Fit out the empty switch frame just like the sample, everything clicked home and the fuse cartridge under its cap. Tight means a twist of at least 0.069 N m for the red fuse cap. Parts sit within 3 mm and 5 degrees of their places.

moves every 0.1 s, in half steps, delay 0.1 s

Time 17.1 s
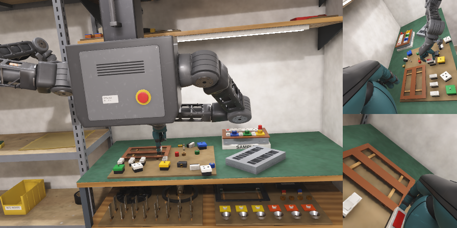C512 R482607579499600500499500600024t517520624i515574625m506544565r490541557e573558538 L379528577499600500408499461096t515512623i521394624m504394625r487393622e326493487

R607496480500476500500t499509498i501489498m500501498r500501499
R607498480500476500500t499514497i501486497r500501499
R605496481500476500500t501520495i502480495
R605496481500476500500t502526494i504474493
R606496483498476501500t502527493i504473492
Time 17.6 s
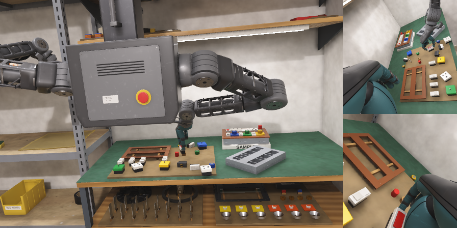C512 R507606574500600501480499598025t516519624i514574625m506545563r490543556e595544520 L379528577499600500408499461096t515512623i521394624m504394625r487393622e326493487

R608496482498476501500t502528493i504472492
R607496480500476500500i503473492
R607496480500476500500t502527493i503474493
R605498481500476500500t502525494i503476494
R604498483500478500500t501523494i502477494
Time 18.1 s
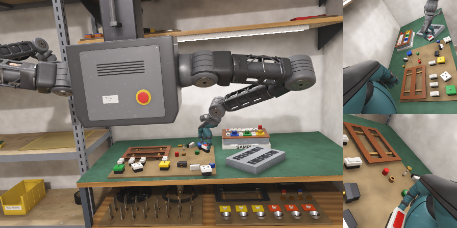C512 R535605568500600500458500591024t516519624i515573625m506545563r490543556e607523493 L379528577499600500408499461096t515512623i521394624m504394625r487393622e326493487

R601496483500478500500t501520496i502480495
R596496484500478500500t501519496i501481495
R589498484500478500500t501517496i502483496
R573506487500482500500t501516497i502484497e497482471
R558520490500486500500
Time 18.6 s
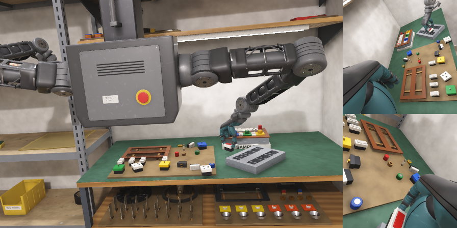C512 R562605563500600500441500581025t515519624i515573625m506545563r490543556e607508475 L379528577499600500408499461096t515512623i521394624m504394625r487393622e326493487

R536532493500490500500t501518496i503483496
R515540495t501519496i503482496
R502532499i502482496
R499516498t501521496i502480495
Rt502522495i502478494
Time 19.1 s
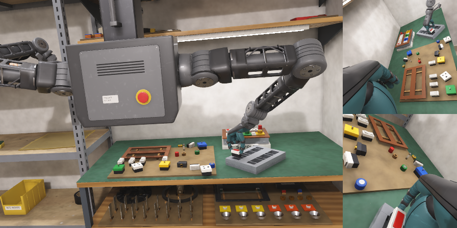C512 R566612563500600501437500578025t515519624i515573625m506545563r490543556e607511477 L379528577499600500408499461096t515512623i521394624m504394625r487393622e326493487

hold
Rt501521496i502479495
R496504501
R494510502502500499500
R496514501t501519496i503481496
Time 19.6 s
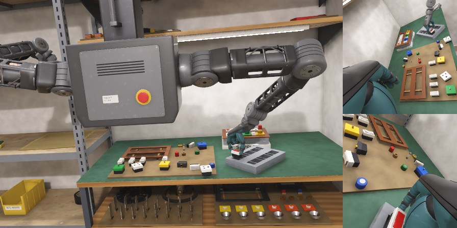C512 R566613563500600501437500578025t515519624i514573625m506545563r490543556e607511478 L379528577499600500408499461096t515512623i521394624m504394625r487393622e326493487

R498514501t501518496i503483496
R500516500499500498500t501516497i502484497
R500522497t501515497i502485497
R499520496t501518496i502484496
R500512497i502483496
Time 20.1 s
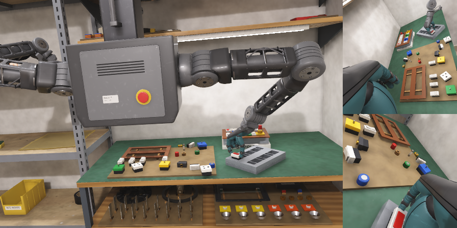C512 R566617563501600501437500578025t515519624i515573625m506545563r490543556e607513480 L379528577499600500408499461096t515512623i521394624m504394625r487393622e326493487

Rt502519496i502482496
Rt502523494i503477494
Rt502526494i503475493
R500508497
R499514496t502524494i502476493
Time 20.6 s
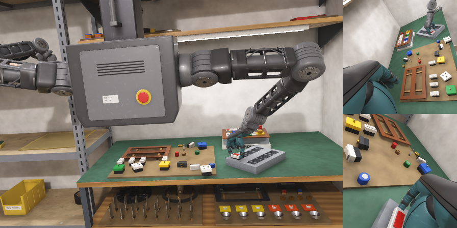C512 R566618563501600501437500578024t515519624i516573625m506545563r490543556e607513480 L379528577499600500408499461096t515512623i521394624m504394625r487393622e326493487

R500512497t501512498i501488498
R500502500t501500500i501500500
R500498500t500498500i501503500
Rt500496500i501505500
R500494500t500495500i500506500m500499503r500499503
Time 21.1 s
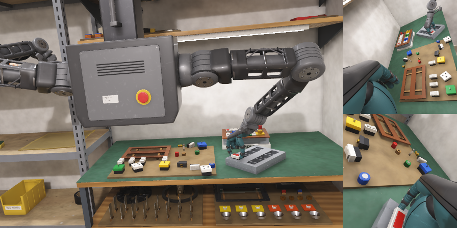C512 R566618563501600501437500578028t515517624i516576625m506545563r490543556e607513480 L379528577499600500408499461096t515512623i521394624m504394625r487393622e326493487

R498484501t500495500m500499507r500498506
R501478502t500497500i499503500m500498507r500497507
R500480500t500499500m500499507r500499506
R500486500m500500505r500500504
R500492500t500502500i500499500m500501504r500500503
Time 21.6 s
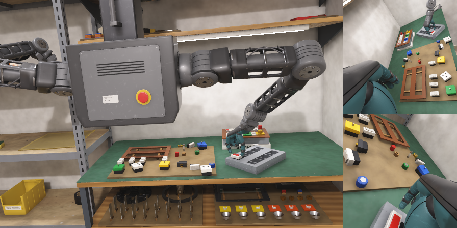C512 R566614563501600501437500578035t515512624i515581625m506543572r490540564e607511478 L379528577499600500408499461096t515512623i521394624m504394625r487393622e326493487

R501494502t500513500i500488500
Rt500512500
R500498503498500501500t500511500i500488500
Rt500510500i500489500
R501498502t500509500i500495500
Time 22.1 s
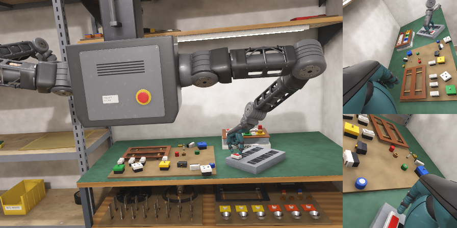C512 R566613563501600500437501578016t515525624i515568625m506543574r490540566e607511478 L379528577499600500408499461096t515512623i521394624m504394625r487393622e326493487

Rt500503500i500495500
R501502502t500503500i500497500
R501504502500500503500t501504499i501494499
R500510500t502515495i503484495m500500497r500501498
R500516497t501505499i501495499m500500499r500501500
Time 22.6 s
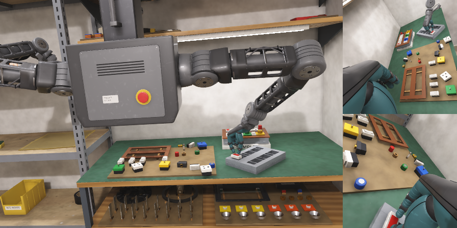C512 R566613563500600500437500578003t515533624i516559625m506544574r490540566e607511478 L379528577499600500408499461096t515512623i521394624m504394625r487393622e326493487

R499522496t500509497i501491497m500500498r500500498
R502526490t499493503i498509503m500500502r500499501
R501534486499500498500t498491503i498511503
R501536483t498489503i498513503
R500540482t498487504i498514504
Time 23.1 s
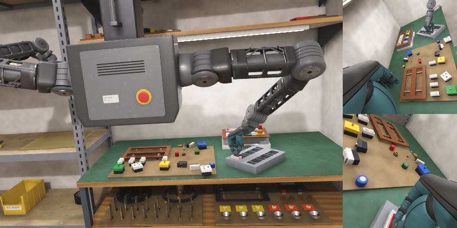C512 R566616563500600501437499578000t516541622i517553623m506544574r490540566e607512479 L379528577499600500408499461096t515512623i521394624m504394625r487393622e326493487

Rt497485504i497515504
Rt498483505i497517505
Rt497481505i496518505
Rt497478505i496522505
R500532487t497474504i496526504
R499520493t497471504i495528504
R499510498t497470504i495530504
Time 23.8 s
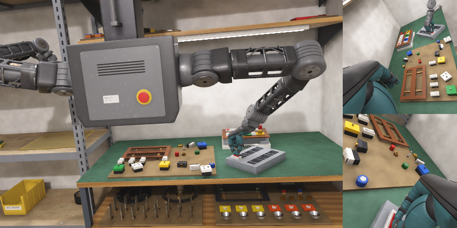C512 R566615563500600501437499578000t516538623i516555624m506544574r490540566e607512479 L379529577499600500408499461096t515512623i521394624m504394625r487393622e326493487

R498502501t498473502i496528502
R495484507t501505499i496527502
R495462507t502515499i499507500
R477450507500504500500t502517499i502485499
R442458510500512500500t501506499i503484499
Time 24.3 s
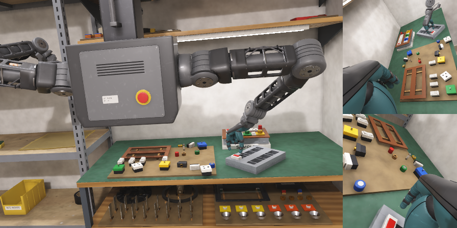C512 R566610563500600500438500578025t515523625i513582627m506544574r490540566e607511478 L379528577499600500408499461096t515512623i521394624m504394625r487393622e326493487

R412476514500516500500t500486499i502505498
R402492515500516500500i501512499
R400500515500518500500
R394502517500520500500
R388502519500522500500
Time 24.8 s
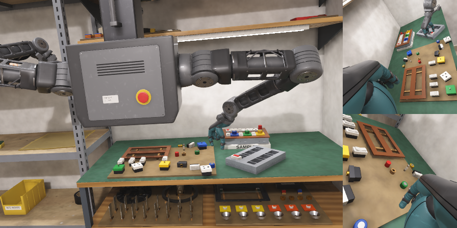C512 R542606567500600499449501586036t515512624i515583625m506544574r490540566e608515484 L379528577499600500408499461096t515512623i521394624m504394625r487393622e326493487

R386500521500522500500e485568594
R388500519502522499500
R388500519502520499500
R385502516501520502500
R386502518501520502500
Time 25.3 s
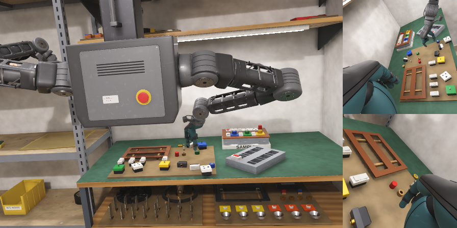C512 R512606572500600499466501594037t515511624i515583625m506544574r490540566e603534508 L379528577499600500408499461096t515512623i521394624m504394625r487393622e326493487

R388502517500520500500e417578600
R388502517499520498500e403572596
R386502518500520500500e392568586
R385504516500520500500e383562576
R387502515502520499500e377552565
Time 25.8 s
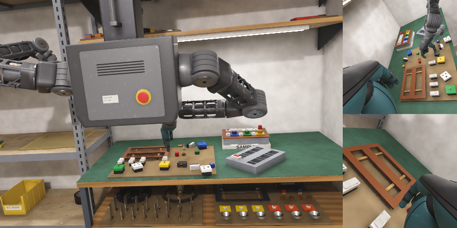C512 R482606577499600499485501599037t515511624i515583625m506544574r490540566e580554534 L379528577499600500408499461096t515512623i521394624m504394625r487393622e326493487

R386500518502520499500e372544554
R386500518500520500500e372536544
R385502516500518500500e371528534
R392502516501518502500e375518523
R404504514501516502500e390512512
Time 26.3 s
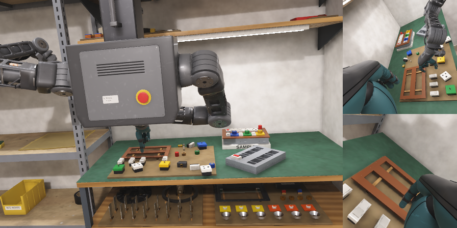C512 R450607583499600499505501600037t515511624i515583625m506544574r490540566e540566549 L379528577499600500408499461096t515512623i521394624m504394625r487393622e326493487

R425514511501514502500e415508505
R458530507
R486534502
R502522499500500500500
hold
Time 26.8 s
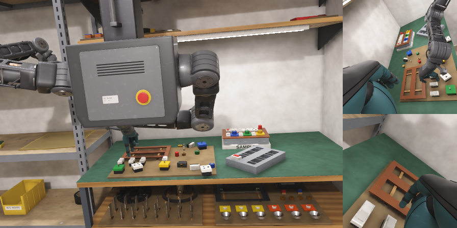C512 R440612584499600499511501599037t515511624i515583625m506544574r490540566e528568549 L379528577499600500408499461096t515512623i521394624m504394625r487393622e326493487

hold
hold
R500518500502498499500
R500536500
R500544500
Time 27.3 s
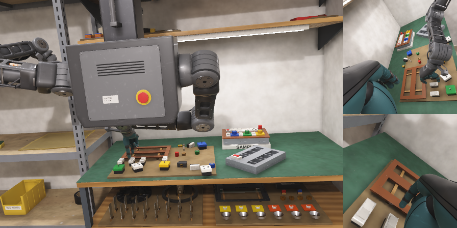C512 R440615584500600500510500599037t515511624i515583625m506544574r490540566e529569548 L379528577499600500408499461096t515512623i521394624m504394625r487393622e326493487

R500538500
R500522500
hold
R500500500
Rt500506500i499494500
Ri499489500
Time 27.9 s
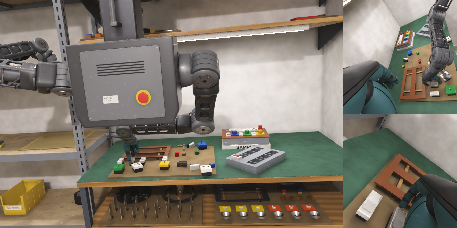C512 R440621584500600500510500599037t515511624i515583625m506544574r490540566e528571546 L379528577499600500408499461096t515512623i521394624m504394625r487393622e326493487

Rt500506500i500490500
Rt500504500i500495500
Rt500499500i500499500
Rt501516497i502483496m500500499r500501499
Rt503533491i505467489m500500497r500500497
Rt505544484i507459482
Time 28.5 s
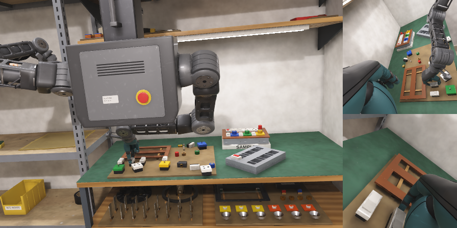C512 R440621584500600500510500599026t515517624i515573625m506544574r490540566e528571546 L379528577499600500408499461096t515512623i521394624m504394625r487393622e326493487

R500496500t504540486i506462484m500500497r500500497
R500476500t504538487i505463485m500500497r500500497
R503452500500498500500t503533490i505468489m500500497e507484515
R523434499500496500500t502527493i504474492m500500497r500500497e527478519
R549430495500492500500t501520496i503480495m500500497r500501497e555478516
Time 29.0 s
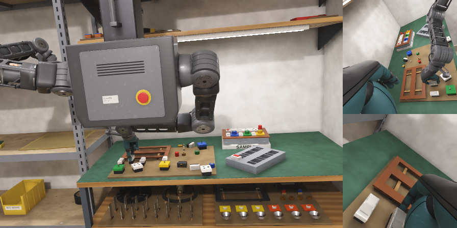C512 R440615584499600500509500600024t515519624i514572625m507544569r490540561e531568549 L379528577499600500408499461096t515512623i521394624m504394625r487393622e326493487

R579452491500486500500t501514497i503485497m500500497e589482503
R602480487500482500500t500510498i502489498m500500497r500501498e616482488
R615494486502482499500t501508499i502491499m500500497r500501498e628478475
R615496486499480498500t500510499i501490498m500501498e629470466
R612496486499480498500t501517497i502484496r500501499e626462456
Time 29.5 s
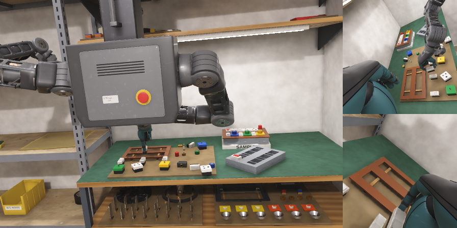C512 R461606582500600501497499600026t515517624i515572625m507544564r490541557e553564547 L379528577499600500408499461096t515512623i521394624m504394625r487393622e326493487

R612496486500480500500t502524495i503478494r500501500e625452446
R613496485500480500500i503478494r500501500e620444434
R615496486500482500500t502525494i503477494e614436424
R615494486500482500500
R613496485500480500500t502523495i503478494
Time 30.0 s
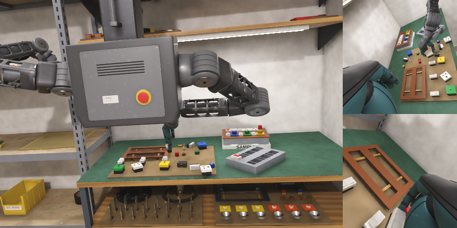C512 R491605578500600502479498598025t515518624i515572625m507545563r490543556e585551531 L379528577499600500408499461096t515512623i521394624m504394625r487393622e326493487

R613496485500480500500
R613496488500482500500t502520496i503480495m500501499
R613494488500482500500t502519496i502481495
R613494488500480500500r500500499
R615496486500480500500t501518497i501482496
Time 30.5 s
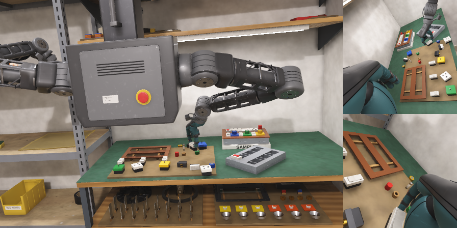C512 R521603573500600502462498593026t515518624i516572625m506545563r490543556e605530504 L379528577499600500408499461096t515512623i521394624m504394625r487393622e326493487

R615496486500480500500i502482496
R612496486500480500500
R607496487500482500500t501517497i502484496
R603496488500482500500t501516497
R600496488500482500500t501515497i502485497
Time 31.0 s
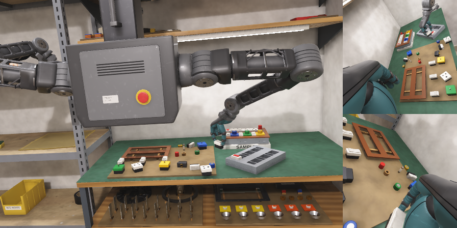C512 R550602569500600502446498584026t515518624i515572625m506546562r490543555e608513481 L379528577499600500408499461096t515512623i521394624m504394625r487393622e326493487

R586504490500484500500e497486471
R566516491500488500500
R539532493500492500500t501517497i503484496
R517542496
R502534499
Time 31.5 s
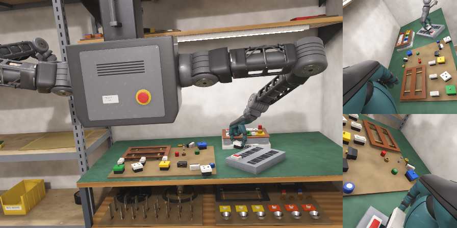C512 R570605567500600502437498578026t515518624i515572625m506546562r490543555e607509475 L379528577499600500408499461096t515512623i521394624m504394625r487393622e326493487

Rt501520496i502481495
Rt501522496i502479495
Rt501522495
R500500500t502521496i502480495
R498510501t502519496i502481495
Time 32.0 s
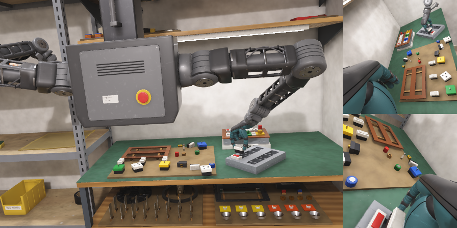C512 R571609567500600502437498577026t515518624i515572625m506546562r490543555e607511477 L379528577499600500408499461096t515512623i521394624m504394625r487393622e326493487

R498524501500502497500t502517497i502483496
R498526501t501516497i502484496
R500522500t501515498i502485497
R500516500
R500514500i502486497
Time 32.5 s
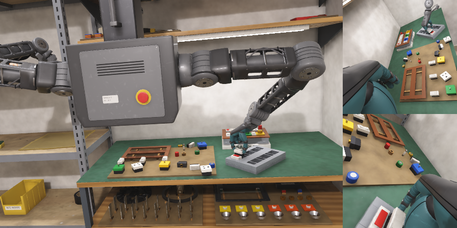C512 R571614567501600502437499578026t515518624i515572625m506546562r490543555e607513480 L379528577499600500408499461096t515512623i521394624m504394625r487393622e326493487

R499516498t501515497
R500520497t501515497i501487497
R500518497
R499516496t502519496i502484496
Rt502522496i503480495
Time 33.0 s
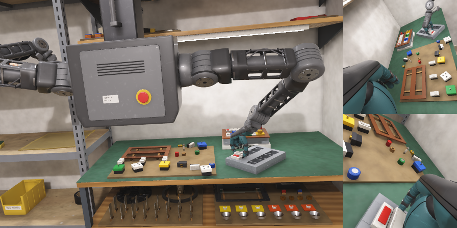C512 R571618567501600503437499578026t515517624i515572625m506546562r490543555e608514481 L379528577499600500408499461096t515512623i521394624m504394625r487393622e326493487

Rt502524495i503478494
Rt502525495i503477494
R499510496t502524495i503478494
R499516496t502521496i503480495
R499512496497500500500t501510499i501491499
R499500498t500499500i499500500
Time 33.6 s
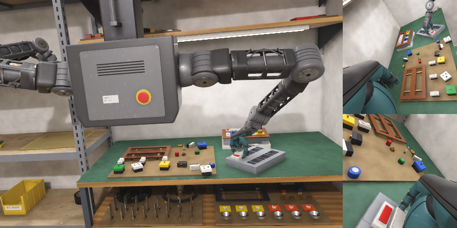C512 R571618567501600503437498578026t515518624i516572625m506546562r490543555e608514482 L379528577499600500408499461096t515512623i521394624m504394625r487393622e326493487

R499498498t500497500i500502500
R500498500t500496500i500504500
R500492500t500494500i500508500m500499504r500499503
R500482500t500496500i500508500m500498507r500498506
R500478500t500499500i500505500m500498507r500498508
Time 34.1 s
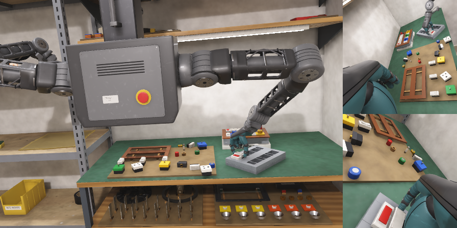C512 R570617567501600502437499578035t515512624i515579626m506545564r490542557e608514481 L379528577499600500408499461096t515512623i521394624m504394625r487393622e326493487

R501478502i500501500m500499507r500498506
R500484500m500500505r500499505
R500490500t500504500i500498500m500500504r500500503
R500494500t500512500i500488500
Rt500512500
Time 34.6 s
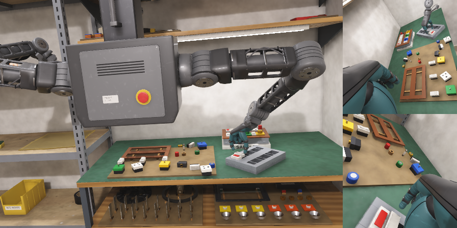C512 R571613567501600502437499578034t515513624i515581626m506543573r490540565e607512479 L379528577499600500408499461096t515512623i521394624m504394625r487393622e326493487

R500498500498500501500t500511500i500487500
Rt500510500i501489500
Rt500509500i500494500
Rt500503500i500495500
R503502500498500501500t500501500
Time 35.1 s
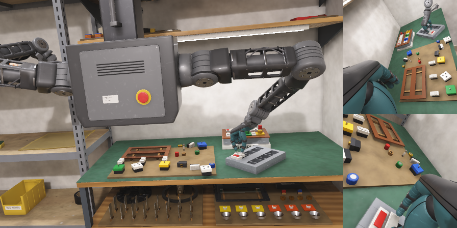C512 R570612567500600501437500578008t515530624i515563626m507543574r490540566e607512479 L379528577499600500408499461096t515512623i521394624m504394625r487393622e326493487

Rt500506498i501490497m500500499r500500499
R500510500t500502500i500499500m500501500r500500501
R499518498r500500501
R499524496m500500501
R501530489i499504501
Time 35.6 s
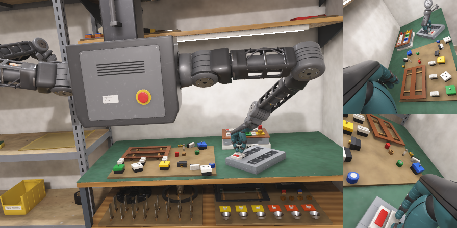C512 R571614567500600500437500578002t515533624i516557625m507544574r490540566e607513480 L379528577499600500408499461096t515512623i521394624m504394625r487393622e326493487

R499540483i499506501r500500499
R499546480
R497544481t499497501i499506501
Rt498496502
Rt499498501i500502501
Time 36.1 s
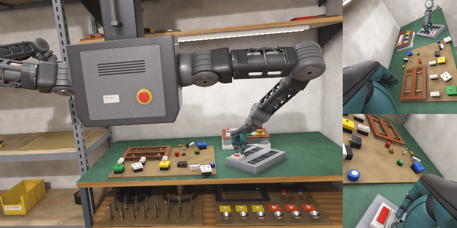C512 R571615566500600501437499578001t516535623i516560624m507543575r490540566e607513480 L379529577499600500408500461096t515512623i521394624m504394625r487393622e326493487

Rt500504499i501495499m500500498r500500499
Rt500509498i501489497r500500497
R495534488t500507498i501492497m500500498
R495518494t499498501i500501500r501500500
R493504501t499487503i499510502m500500501r500500502
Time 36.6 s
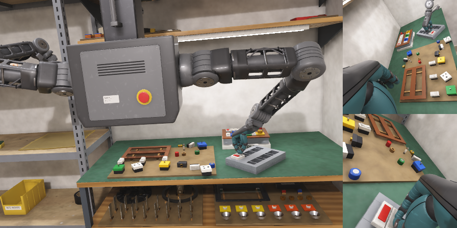C512 R572616566500600501437499578000t516543621i517554623m507544573r490540563e607513480 L379529577499600500408499461096t515512623i521394624m504394625r487393622e326493487

R494494505t499486504i498511503r500500503
R497476505t500485504i498512503
R498458504t500489502i498509502
R475452505498504501500t500497500i500502500
R443460507497510503500
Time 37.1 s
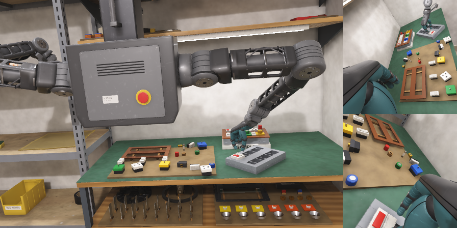C512 R570609567500600500437500578014t515526625i515567626m507544574r490540566e607512479 L379528577499600500408499461096t515512623i521394624m504394625r487393622e326493487

R414476510497514505500t500490500i500511500
R401492513497516505500t500484500i500517500
R395500513495516507500
R392502516495518507500
R394502514495518507500
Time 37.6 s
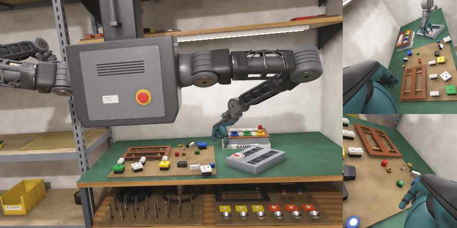C512 R544605570494600496449500586037t515511624i515583625m507544574r490540566e608517487 L379528577499600500408499461096t515512623i521394624m504394625r487393622e326493487

R394502514498518507500
R394504514498518507500e487554571
R394504514498518507500e478558579
R394500514498518507500e472560579
R394502511497518508500e464566578
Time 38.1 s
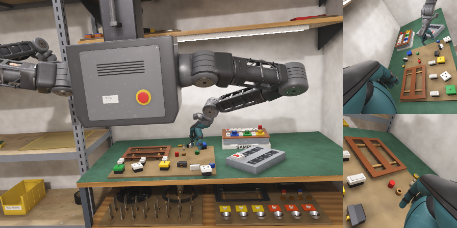C512 R518606574488599495462500593038t515510624i515583625m507544574r490540566e605529502 L379528577499600500408499461096t515512623i521394624m504394625r487393622e326493487

R394502511497518508500e454568579
R394504514498518507500
R394502514498516507500
R394504511498516507500
R394502511499516508500
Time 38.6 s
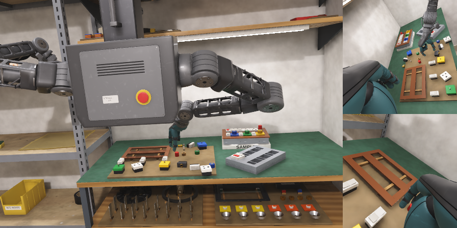C512 R490606578480598495477500597038t515510624i515583625m507544574r490540566e592547522 L379528577499600500408499461096t515512623i521394624m504394625r487393622e326493487

R393502510501518507500e413560558
R394502511501518507500e405554555
R394502514501516507500e401550547
R394504511499516508500e398546537
R394502511499516508500e394540530
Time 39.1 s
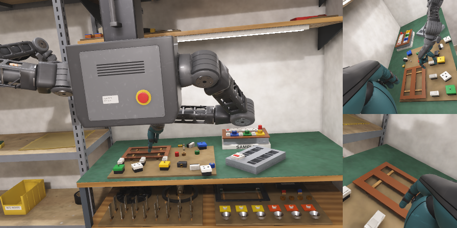C512 R461607581473596498493500600038t515510624i515583625m507544574r490540566e569563537 L379528577499600500408499461096t515512623i521394624m504394625r487393622e326494487

R394502511501518507500e392534524
R394502511501518507500e391528520
R404506508501516507500e401522511
R420510508500512506500e416516503
R447522506501508504500e446512499
